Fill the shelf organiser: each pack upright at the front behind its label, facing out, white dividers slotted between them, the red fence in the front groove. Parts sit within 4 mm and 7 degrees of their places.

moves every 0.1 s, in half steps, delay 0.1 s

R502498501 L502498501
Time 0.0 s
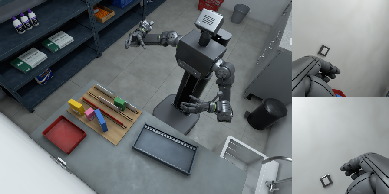C556 R494662447519520404409467475081t513490603i518589604m503590605r489590602l476588586e489722536 L565695382421518559561531573081t513510603i518411604m503411605r489410602l476412586e648759395

B500498501
B501494503
B502487505
B504480508
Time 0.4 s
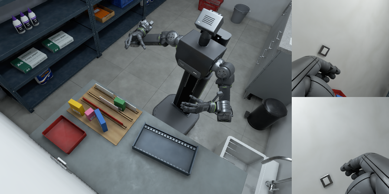C556 R493662446519521404409467475081t513490603i518589604m503590605r489590602l476588586e488722536 L565695382421517558561531573081t513510603i518411604m503411605r489410602l476412586e647758396

B505472511
R496502507 B506466514
B507460516
B508455518
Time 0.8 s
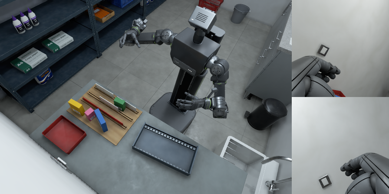C556 R485662449522520405410467472081t513490603i518589604m503590605r489590602l476588586e478722539 L558695388419518556558531575081t513510603i518411604m503411605r489410602l476412586e641758403

L501500503 B509449520
B510444522
B511440524
B512436526
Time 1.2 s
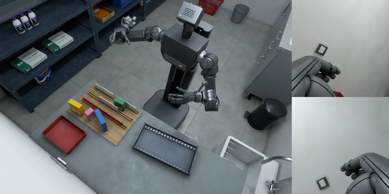C556 R469662454528520406412467467081t513490603i518589604m503590605r489590602l476588586e458722543 L546695397416518551554531578081t513510603i518411604m503411605r489410602l476412586e629758416

B513432528
B514430529
B514428529
B514426529
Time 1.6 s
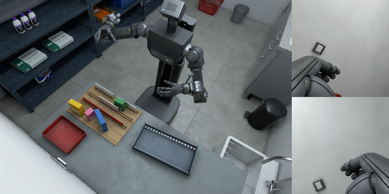C556 R449662459535520409415467460081t513490603i518589604m503590605r489590602l476588586e432722546 L530695407412518544547531583081t513510603i518411604m503411605r489410602l476412586e612759433

B514425530
B514425531
B514426530
B514427530
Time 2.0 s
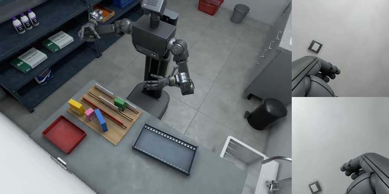C556 R426662462543520412418467453081t513490603i518589604m503590605r489590602l476588586e401722547 L511695418409518536540531586081t513510603i518411604m503411605r489410602l476412586e590759450

B514429529
B513431528
B512434526
B511437525
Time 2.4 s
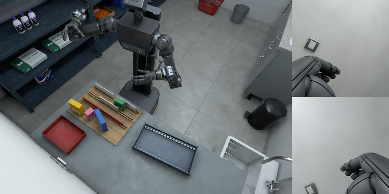C556 R404662463550520416422467446081t513490603i518589604m503590605r489590602l476588586e372722546 L492695426406518529533531589081t513510603i518411604m503411605r489410602l476412586e569759465

B511442524
B510447522
B509452519
B508457517
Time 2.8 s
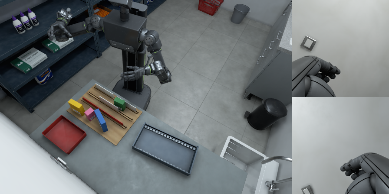C556 R386662462555520419426467441081t513490603i518589604m503590605r489590602l476588586e349722543 L477695431404518522527531591081t513510603i518411604m503411605r489410602l476412586e550759475

B507463515
B505469513
B504476510
B503482507
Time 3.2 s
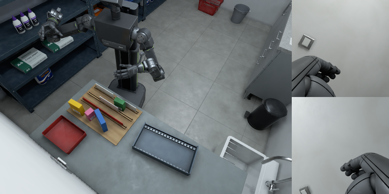C556 R374662461559520422429467438081t513490603i518589604m503590605r489590602l476588586e331722539 L466695434403518518523531592081t513510603i518411604m503411605r489410602l476412586e535759483

B502490504
hold
hold
hold
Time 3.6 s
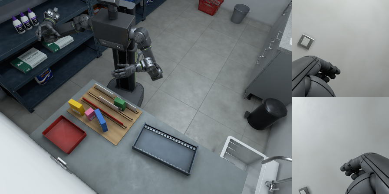C556 R372662461559520422429467437081t513490603i518589604m503590605r489590602l476588586e328722539 L464695434403518518522531592081t513510603i518411604m503411605r489410602l476412586e533759484

hold
hold
Rt500501500i500499500m500499500r500499500l500499500 L486494501498500492500t500499500i500501500m500501500r500501500l500501500
Rt500506501i500494501m500493500r500493500l500495503 L473488499495500484500t500496501i500505501m500505500r500505500l500503502
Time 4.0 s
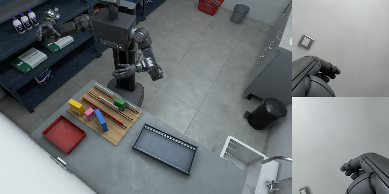C556 R373662461559520422429467437081t513490603i518589604m503590605r489590602l476588586e329722539 L465695434403518518522531592081t513510603i518411604m503411605r489410602l476412586e533759483

Rt500511501i500488501m500488500r500488500l500492504 L456486497490502472500i500505501
Rt500515501i500486501m500488500r500488500 L443488492487502464500t500496501i500503501m500501500r500504500l500503502
Rt500513500i500488500m500488500r500488500l501493503 L433490489484502458500t500491502i500504501m500500501r500502500
Rt500512500i500489500m500488500r500488500l501492502 L430494488483502455500t500498500i500501500m500502500e513408416
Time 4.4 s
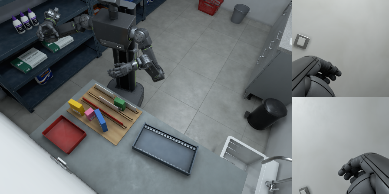C556 R373662461559520422429467437059t513504605i518574606m503576605r490576602l477580590e328722539 L456694433408536517529532590077t513505605i518416606m503414605r490415602l476416588e535749472

Rt500512500i500489500m500488500r500488500l500488502 L430496483482502452500e512398418
Rt500513500i500488500m500488500r500488500l500485501 L433500480483502450500e509388423
Rt500511500i500488500m500488500r500488500l500487500 L435504477483502450500e497388428
Rt500510500i500494500m500489500r500489500l500489500 L439508474483502450500e489388435
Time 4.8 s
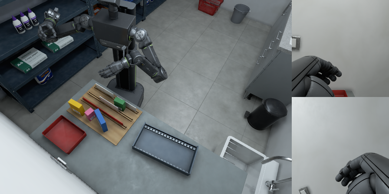C556 R373662461559520422429467437034t513516605i518562606m503563605r490563602l477566592e328722539 L446694430420558515538531587075t513504604i518417605m503417605r490416602l477416588e536737462

Rt500503500i500494500m500495500r500495500l500496500 L441510471482502452500e479392441
Rt500503500m500496500r500497500l500496500 L444514465481502451500e469396447
Rt500503499i500496499m500499499 L445516462481502451500e459404453
Rt501513496i500492497m500496498 L448520461482502449500e452404459
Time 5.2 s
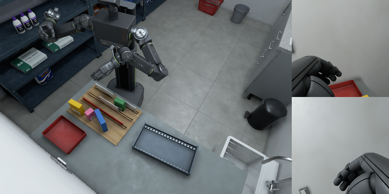C556 R373662461559520422429467437020t513522605i518555606m503555605r490556602l477558592e328722539 L437697425439579509548528583075t513505604i518417605m503417605r490416602l477416588e533719452

Rt500501500i500499500m500499500 L452524459483502450500e453408466
Rt501507498i500496499m500498500 L454530455483502450500e450410471
Rt501511496i500494498m500496499e501500498 L457534450482502452500e444414477
Rt500496501i500503500m500501500 L460540447481502451500e440420481
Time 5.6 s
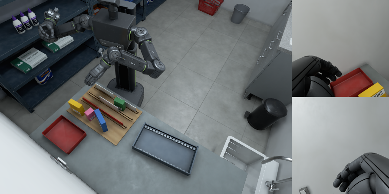C556 R373662461559520422429467437007t513532602i518549604m503552604r490555602l477557592e328722539 L429703416466594501556520580075t513505604i518417605m503417605r490416602l477416588e524701445

Ri500505502m500502501 L464548445481504451500e435422486
L466558441481504451500e435430490
L469570438481504451500e427434493
L473582436481502451500e425444496
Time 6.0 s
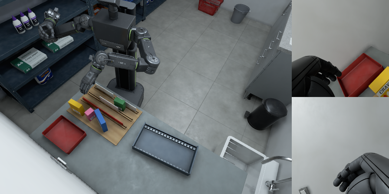C556 R373662461559520422429467437016t513525604i518554606m503554605r490555602l477557592e328722539 L424710408490599492562512578075t513505604i518417605m503417605r490416602l477416588e516692444

L477602436482502452500e419472495
L483618439484502458500e420504494
L486626450488502467500
L492624464490502476500
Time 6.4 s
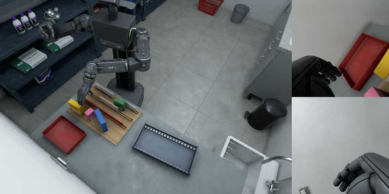C556 R372662461559520422429467437017t513524604i518554606m503554605r490555602l477557592e328722539 L421727397515597483564503576075t513505604i518417605m503417605r490416602l477416588e504686443

L495608479494502486500
L500588491
L501554498
hold
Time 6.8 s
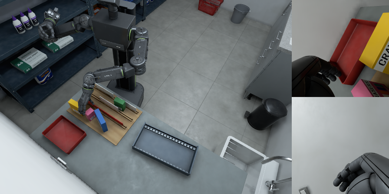C556 R372662461559520422429467437017t513524604i518554606m503554605r490555602l477557592e328722539 L420744392524595480565500576075t513505604i518417605m503417605r490416602l477416588e497693442

L501508503
hold
hold
hold
hold
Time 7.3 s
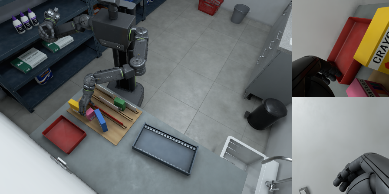C556 R372662461559520422429467437017t513524604i518554606m503554605r490555602l477557592e328722539 L420746393523595480565500576075t513505604i518417605m503417605r490416602l477416588e497695442

hold
R507498504 L505496503
hold
hold
L504498502
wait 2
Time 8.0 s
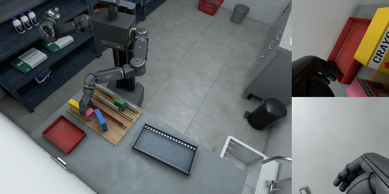C556 R373662461559520422429467437017t513524604i518554606m503554605r490555602l477557592e328722539 L420746393523595480565500576075t513505604i518417605m503417605r490416602l477416588e498695442

L502514501
L501528503498500499500
L501544503
L501548503e491520500
L502546501
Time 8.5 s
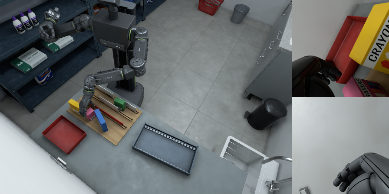C556 R373662461559520422429467437017t513524604i518554606m503554605r490555602l477557592e328722539 L420749393524595480565500576075t513505604i518417605m503417605r490416602l477416588e497697442

L502534501
L502522501
hold
hold
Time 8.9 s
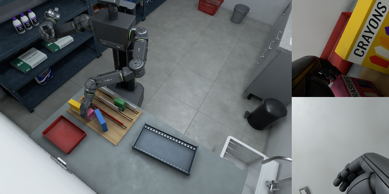C556 R373662461559520422429467437017t513524604i518554606m503554605r490555602l477557592e328722539 L420756393524595479565500576075t513505604i518417605m503417605r490416602l477416588e496699442

Lt500496500i500503500m500503500r500503500l500502501
Lt500494500i500505500m500505500r500505500l500504502
Li500505500m500505500r500505500
Lt500494500i500505500m500505500r500505500l500504502
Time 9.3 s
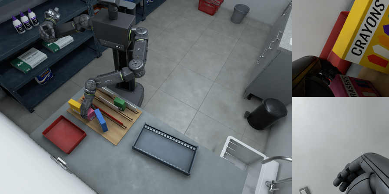C556 R373662461559520422429467437017t513524604i518554606m503554605r490555602l477557592e328722539 L420756393524595479565500576067t513500604i518421605m503420605r490419602l477419589e496700442

Lt500494500i500505500m500505500r500505500l500504502
Lt500494500i500505500m500505500r500505500l500504502
Lt500494500i500505500m500505500r500505500l500504501
Lt500495500i500505500m500505500r500505500l500505501
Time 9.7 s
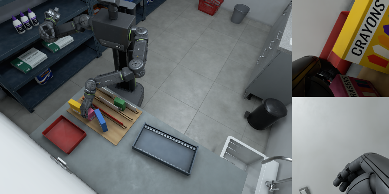C556 R373662461559520422429467437017t513524604i518554606m503554605r490555602l477557592e328722539 L420756393524595479565500576057t513495604i518426605m504425605r490424602l476423591e496700442

Lt500499500i500505500m500505500r500505500l500504500
Lt500501500i500505500m500505500r500505500l500502499
Lt500499500i500501500m499500500r500506500l500500499
L503498504t500491500i500502500m500500499l499501498
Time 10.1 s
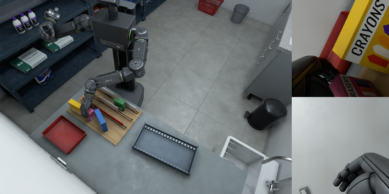C556 R373662461559520422429467437017t513524604i518554606m503554605r490555602l477557592e328722539 L420756393524595479565500576050t513493604i518430605m504430605r490430602l478431593e496700442

Lt500483499i500504500m500501500
Lt501480498i500507500m500504500
Lt501483498m500505500
L502496501i500511499m500507499l500501500
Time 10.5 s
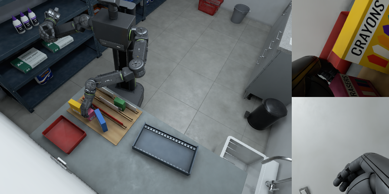C556 R373662461559520422429467437017t513524604i518554606m503554605r490555602l477557592e328722539 L420756393524595479565500576048t513489605i518430606m503429605r489433602l477433592e496700442

L502492501r500503500
L502480501
L502466501t500484497i499510499
L504444502
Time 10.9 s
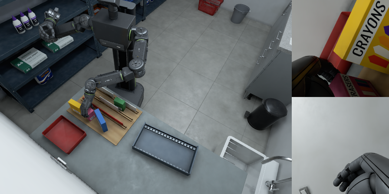C556 R373662461559520422429467437017t513524604i518554606m503554605r490555602l477557592e328722539 L420756393524595479565500576047t513489605i518430606m503430605r489434602l477434592e496699442

L504430502
L503436504
L503458504
L502478501
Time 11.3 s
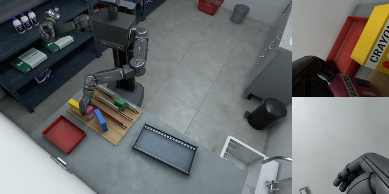C556 R373662461559520422429467437017t513524604i518554606m503554605r490555602l477557592e328722539 L420746393524595479565500576047t513490604i518430606m503430605r489435602l477434592e497695442

hold
hold
hold
Lr501502500
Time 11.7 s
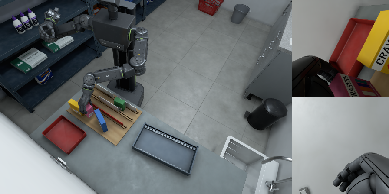C556 R373662461559520422429467437017t513524604i518554606m503554605r490555602l477557592e328722539 L420744393524595479565500576047t513490604i518430606m503430605r489435602l477434592e497694442

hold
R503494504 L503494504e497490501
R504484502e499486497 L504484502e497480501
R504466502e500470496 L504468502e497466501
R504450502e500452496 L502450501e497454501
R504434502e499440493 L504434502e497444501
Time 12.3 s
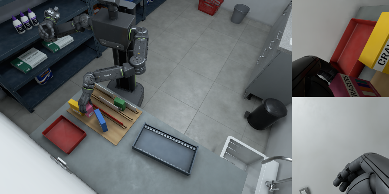C556 R373660461559520422429467437017t513524604i518554606m503554605r490555602l477557592e328720539 L420742393524595479565500576047t513490604i518430605m503430605r489435602l477434592e497691442

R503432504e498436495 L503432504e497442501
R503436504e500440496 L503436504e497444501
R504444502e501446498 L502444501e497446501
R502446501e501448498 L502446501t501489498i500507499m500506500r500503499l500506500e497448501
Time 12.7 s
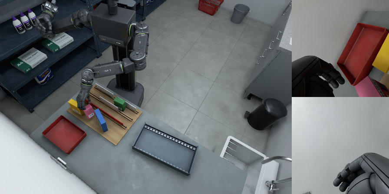C556 R373649461559520422429467437017t513524604i518554606m503554605r490555602l477557592e328708538 L420730393524595479565500576026t513476602i517439605m503435604r490437602l477434592e497680442

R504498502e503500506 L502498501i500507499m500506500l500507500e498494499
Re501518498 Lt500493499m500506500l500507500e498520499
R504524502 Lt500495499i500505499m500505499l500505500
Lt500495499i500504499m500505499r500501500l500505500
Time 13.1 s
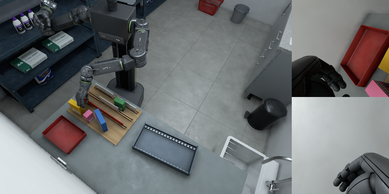C556 R373648461559520422429467437017t513524604i518554606m503554605r490555602l477557592e328708538 L420729393524595479565500576011t514467601i517446604m503442604r490439601l477441592e497680442

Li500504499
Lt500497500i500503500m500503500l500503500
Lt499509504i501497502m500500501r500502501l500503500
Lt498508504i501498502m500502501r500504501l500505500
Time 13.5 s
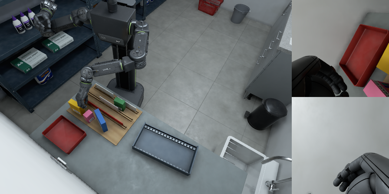C556 R373648461559520422429467437017t513524604i518554606m503554605r490555602l477557592e328708538 L420729393524595479565500576003t514463600i517450603m503446604r490440601l477445592e497680442

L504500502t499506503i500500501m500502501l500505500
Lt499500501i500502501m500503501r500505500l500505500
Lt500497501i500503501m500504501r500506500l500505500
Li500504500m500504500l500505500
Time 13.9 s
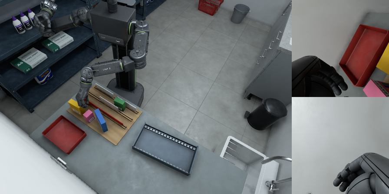C556 R373648461559520422429467437017t513524604i518554606m503554605r490555602l477557592e328708538 L420729393524595479565500576010t513471604i518449605m503448605r490444602l477450592e497680442

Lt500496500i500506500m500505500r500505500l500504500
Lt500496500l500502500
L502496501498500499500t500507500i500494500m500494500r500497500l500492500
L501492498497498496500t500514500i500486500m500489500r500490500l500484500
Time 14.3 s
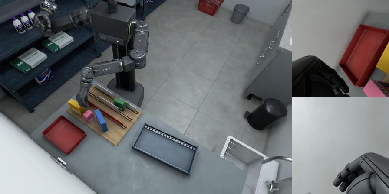C556 R373648461559520422429467437017t513524604i518554606m503554605r490555602l477557592e328708538 L420729393524595479565500576001t513467605i518454606m503453605r490450602l477455592e497680442

L499490497494498494500t500520500i500482500m500487500r500484500l500482500
L498488495495498493500t500520500i500481500m500486500r500482500l500480500
L498498495491496491500t500520500i500481500m500484501r500485500l499482499
L498512495490496488500t500519500i500481500m500482501r500483500l500484498
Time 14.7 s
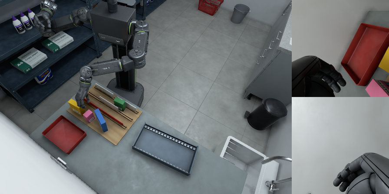C556 R373648461559520422429467437017t513524604i518554606m503554605r490555602l477557592e328708538 L420728392526594477565500576033t513484605i518437606m503440605r490436603l476437592e496679442

L498526492489494487500t500515500i500485500m500482500r500486499l501489497
L495534493489496487500t500509499i500492499r500489499l501493498
L498538492490496488500m500493499l501495498
L498544495491498491500l500496498
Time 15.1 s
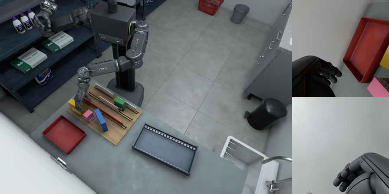C556 R373648461559520422429467437017t513524604i518554606m503554605r490555602l477557592e328708538 L419731391533590473562500578073t513504605i518417606m503419606r490418602l477420590e491680442

L499548497495498493500
L501552498494498494500
L501548498496498495500
L502542501e483516502
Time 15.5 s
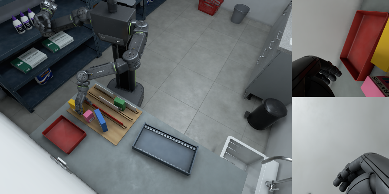C556 R373648461559520422429467437017t513524604i518554606m503554605r490555602l477557592e328708538 L419740389539587470561500579076t513505604i518417605m503416605r490416602l477418589e487685443

L502534501e487514502
L502530501
L502522501
hold
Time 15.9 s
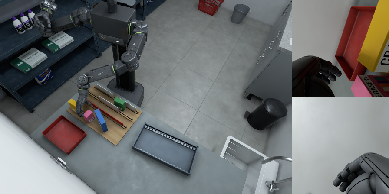C556 R373648461559520422429467437017t513524604i518554606m503554605r490555602l477557592e328708538 L418745389540587470561500579076t513505604i518417605m503416605r490416602l477418589e486687443

L504504502
hold
hold
L502512501
L502526501
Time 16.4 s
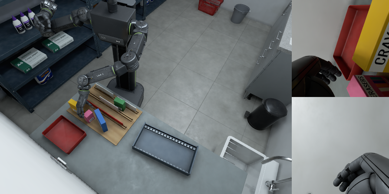C556 R373648461559520422429467437017t513524604i518554606m503554605r490555602l477557592e328708538 L418747389540587470561500579076t513505604i518417605m503416605r490416602l477418589e485688443

L502542501
L502546501
L504544502
L504532502
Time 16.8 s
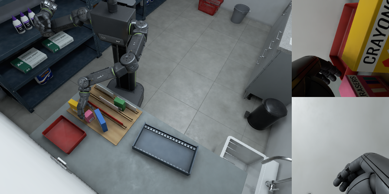C556 R373648461559520422429467437017t513524604i518554606m503554605r490555602l477557592e328708538 L418753389540587470561500579076t513505604i518417605m503416605r490416602l477418589e484691444

L503520504
hold
hold
Lt500496500i500504500m500502500r500504500l500503501
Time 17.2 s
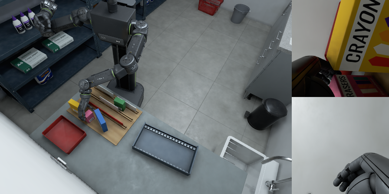C556 R373648461559520422429467437017t513524604i518554606m503554605r490555602l477557592e328708538 L418757389540587470561500579076t513505604i518417605m503416605r490416602l477418589e484694444

Lt500494500i500506500m500504500r500506500l500505502
Li500506500m500504500r500506500l499505502
Lt500495500i500506500m500505500r500506500l499505501
Lt500494500i500506500m500505500r500506500l499505500
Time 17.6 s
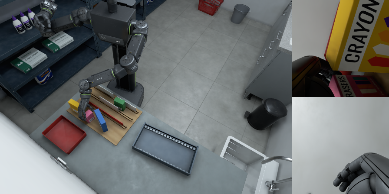C556 R373648461559520422429467437017t513524604i518554606m503554605r490555602l477557592e328708538 L418757389539587470561500579065t513499604i518423605m503420605r490421602l477425592e484694444

Lt500494500i500506500m500505500r500506500
Lt500495500i500506500m500505500r500506500
Lt500495500i500506500m500505500r500505500l500503499
Lt500495500i500506500m500505500r500505500l500505500
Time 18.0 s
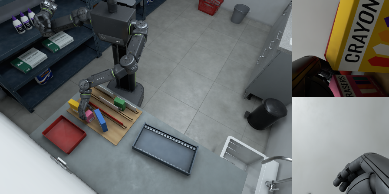C556 R373648461559520422429467437017t513524604i518554606m503554605r490555602l477557592e328708538 L418757389539587470561500579054t513494604i518429605m503425605r490428602l477430592e484694444

Lt500499500i500500501m500505500r500505500l500506500
Li500499500m500505500r500500501l500506500
Lm500505500r500499500l500506500
Lm500501500r499500500l500498500
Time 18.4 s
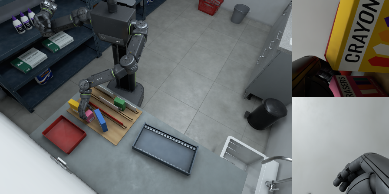C556 R373648461559520422429467437017t513524604i518554606m503554605r490555602l477557592e328708538 L418757389540587470561500579050t513493604i518430606m503431606r490431602l477436591e484694444

Lt500492500i500503500m500501499r500501500
Lt501485499i500507500m500503499r500502500
Lt501481498i500509500m500505499
Lt501483498m500506499r500503500
